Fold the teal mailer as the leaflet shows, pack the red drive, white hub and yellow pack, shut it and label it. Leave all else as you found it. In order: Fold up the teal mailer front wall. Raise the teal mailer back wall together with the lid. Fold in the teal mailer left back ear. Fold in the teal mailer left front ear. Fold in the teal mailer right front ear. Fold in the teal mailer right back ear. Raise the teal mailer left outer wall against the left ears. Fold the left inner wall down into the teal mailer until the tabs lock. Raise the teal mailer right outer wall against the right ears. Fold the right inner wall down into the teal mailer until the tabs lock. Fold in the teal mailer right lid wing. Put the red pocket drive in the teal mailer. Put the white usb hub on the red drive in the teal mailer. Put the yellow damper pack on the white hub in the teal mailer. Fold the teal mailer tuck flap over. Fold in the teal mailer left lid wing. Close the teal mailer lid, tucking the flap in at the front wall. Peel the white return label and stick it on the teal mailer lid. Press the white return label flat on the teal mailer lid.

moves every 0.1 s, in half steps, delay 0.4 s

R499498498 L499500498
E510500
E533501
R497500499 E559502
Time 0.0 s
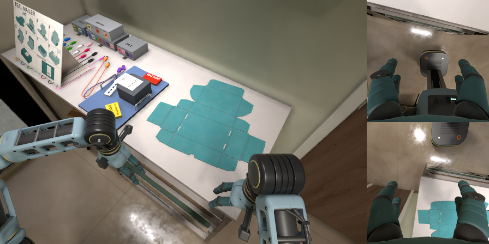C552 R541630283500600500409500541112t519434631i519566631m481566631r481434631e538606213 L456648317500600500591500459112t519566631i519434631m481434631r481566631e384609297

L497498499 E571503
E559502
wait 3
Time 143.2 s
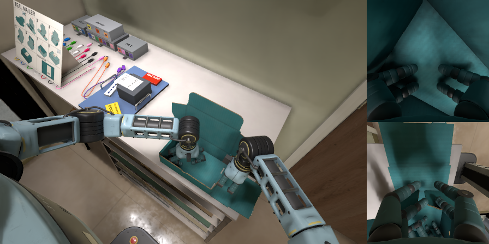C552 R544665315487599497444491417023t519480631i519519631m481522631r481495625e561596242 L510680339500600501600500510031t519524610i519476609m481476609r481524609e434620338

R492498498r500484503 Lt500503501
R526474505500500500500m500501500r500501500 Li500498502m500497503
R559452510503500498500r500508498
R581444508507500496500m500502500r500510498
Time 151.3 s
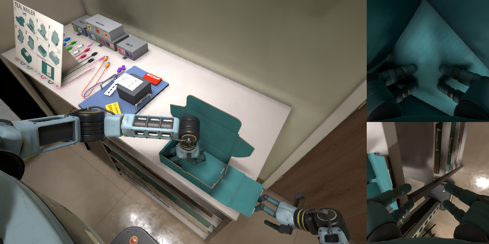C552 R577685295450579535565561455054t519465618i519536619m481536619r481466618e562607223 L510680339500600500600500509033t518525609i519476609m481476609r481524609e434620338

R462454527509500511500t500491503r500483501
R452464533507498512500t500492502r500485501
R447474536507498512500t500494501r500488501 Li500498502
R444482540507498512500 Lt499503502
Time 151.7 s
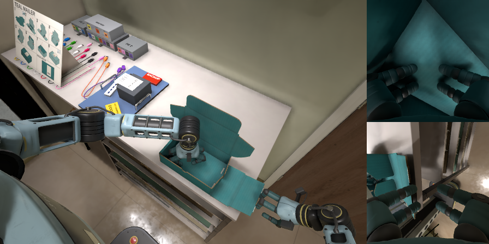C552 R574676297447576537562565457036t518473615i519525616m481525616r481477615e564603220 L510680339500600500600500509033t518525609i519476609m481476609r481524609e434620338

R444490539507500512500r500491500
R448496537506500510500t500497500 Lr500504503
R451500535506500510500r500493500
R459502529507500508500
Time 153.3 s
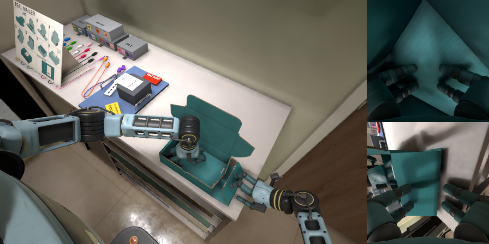C552 R553671310435561545551579465052t519466617i519534617m481533617r481466617e562607221 L510680339500600500600500509032t519524609i519476609m481476609r481525609e434620338

R475502517500500500500t500499500r500500499 Li500499501r500503502
R477498516502500503500r500499500
R486490513509500511500r500499500 Lm500496503
R492482510514500520500
R491476512516500523500t500499499 Lr500503502
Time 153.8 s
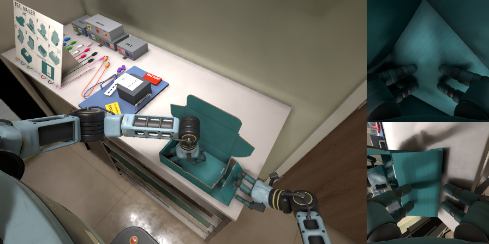C552 R552671311435561545551579465052t519466617i519534617m481533617r481466617e562607221 L510680339500600500600500509032t518524609i519476609m481476609r481525609e434620338

R491474512516500523500
R487472514513500518500
R486472515511500515500t500499500i500501501m500501501
R484472516506500510500
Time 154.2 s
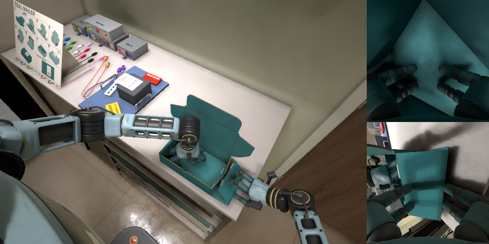C552 R550670312433557547547582468052t519466617i519534617m481534617r481467617e561608222 L510680339500600500600500509032t518524609i519475609m481475609r481524609e434620338

R485474514505498509500r500499501
R487480510
hold
Li500500502
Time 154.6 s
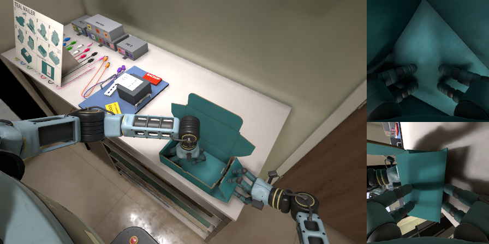C552 R549665314427546551538589474051t519467616i519534617m481534617r481467617e560610222 L510680339500600500600500509032t518524609i519475609m481475609r481524609e434620338

R498498504
hold
hold
R487492510499502491500 Lt501502502r500502502
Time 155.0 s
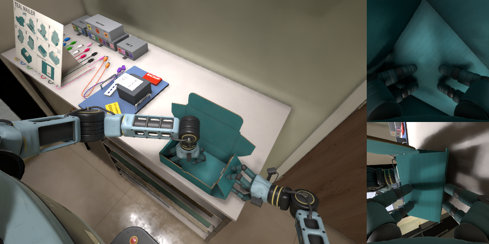C552 R547662315425542551535591476052t519466617i519535617m481535617r481466617e560610222 L510680339500600500600500509032t518524609i519475609m481475609r481524609e434620338

R477486516499504482500r500500499
R468482521499506475500i500499499m500499499
R468484521502508471500e515468478 Lm500497504
R470486520502510468500 Li500500501
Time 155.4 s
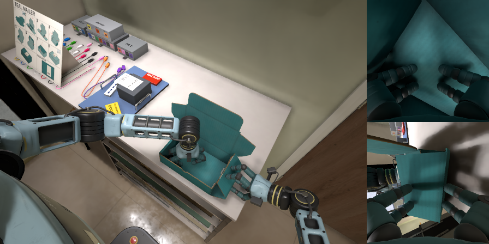C552 R547661315425542551535591476052t519466617i519535617m481535617r481466617e560610222 L510680339500600500600500510032t518524609i519476609m481476609r481525609e434620338

R473490518506514466500
R475492517507518464500r500499500
R478494518510522462500
R480494517512526461500
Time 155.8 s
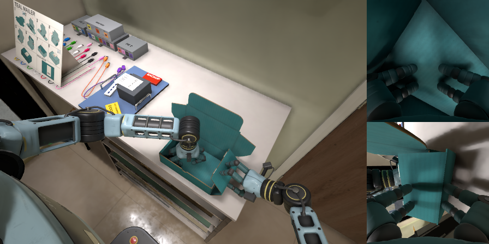C552 R542659318433552553546585475052t519466617i519534617m481533617r481466617e562607219 L510680339500600500600500509032t519524609i519476609m481476609r481525609e434620338

R483494515515526461500m500501501 Lr500501502
R487494510512520472500 Lt499503502
R491496508
R496498505503504494500
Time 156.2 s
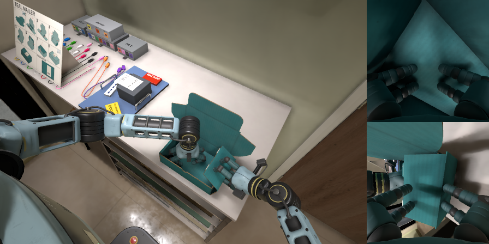C552 R539658321451562561560575472051t519466617i519533617m481533616r481467617e564601215 L510680339500600500600500509032t519524609i519476609m481476609r481525609e434620338

Li500500501
hold
Lt500502502
hold
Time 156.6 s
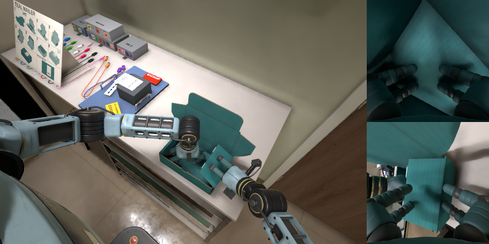C552 R538657322468564569568567469051t519466617i519533617m481534617r481467617e566597213 L510680339500600500600500509032t518525609i519476609m481476609r481525609e434620338

R496506505496502498500
R492514507489508490500
R490522511483510482500 Lr500500502
R493530511478512478500 Li500501501
R497534511478510478500
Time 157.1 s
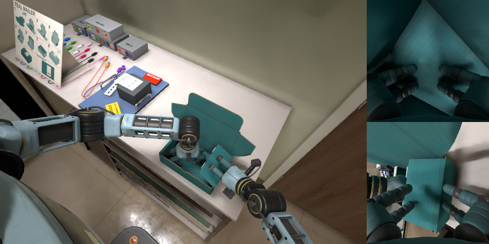C552 R538657322468565569568566469051t519466617i519533617m481534617r481467617e566596213 L510680339500600500600500510032t518524609i519476609m481476609r481525609e434620338

R502536508480508477500
R504536507481504479500t500506495i500494495r500506495
R503534505481502479500r500501500
R503528505482500481500 Li500500501
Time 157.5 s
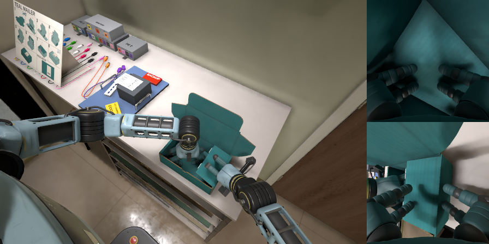C552 R537661323478573564572557460051t519466617i519533617m481534617r481466617e566596217 L510680339500600500600500509032t518524609i519476609m481476609r481525609e434620338

R503524505482496481500t500503497i500497497
R500520504484496481500t500502500i500497500m500496499r500505498
R499520505484496481500t500503500i500496499m500493498r500507497
R500518504484498481500t500503499i500495498m500491495r500508495
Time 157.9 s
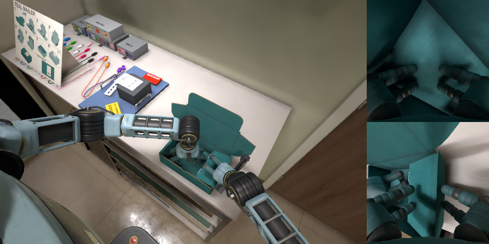C552 R537667324488582556577544453041t519472613i519529613m481534617r481469615e565598223 L510680339500600500600500510032t518524609i519476609m481476609r481525609e434620338

R501516502484500481500i500496498m500493496r500506497 Lr500500501
R502516499486502480500e493496536 Lm500496503
R502514499485502479500m500497499 Lt501502501
R503514498485504479500t500501499i500498499m500497499r500503499
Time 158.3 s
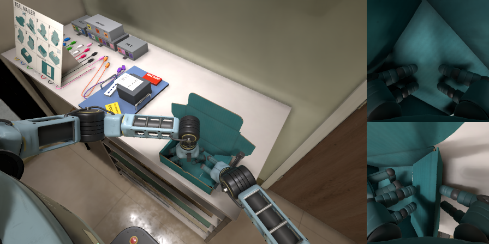C552 R538670324496587549581531451034t519475612i519525611m481530616r481473613e564598228 L510680339500600500600500510032t518524609i519476609m481476609r481525609e434620338

R503514498484504481500i500497499m500497499r500503499 Lr500499501
R505516497484506481500t500506496i500493496m500493493r500506496
R505516497483506482500i500493496m500493493r500506496 Lt500502502
R504516495483508482500t500507497i500492496m500492493r500507497
